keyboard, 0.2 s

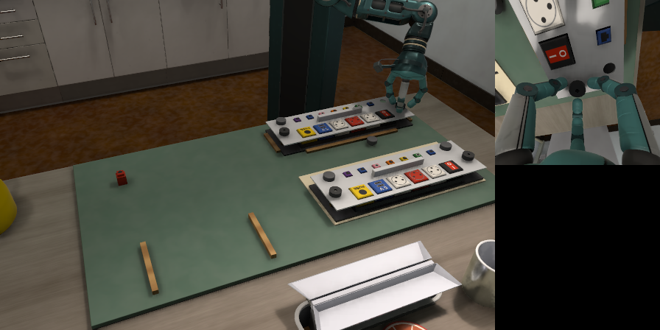R 441 641 1129, 1 100 0, 41 -1 91, 38, tips 0 -28 152, 23 14 152, -24 14 152. Base. Camera 1457, 0 61 79, 100 1 0

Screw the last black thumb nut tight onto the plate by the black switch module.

> f1 q25
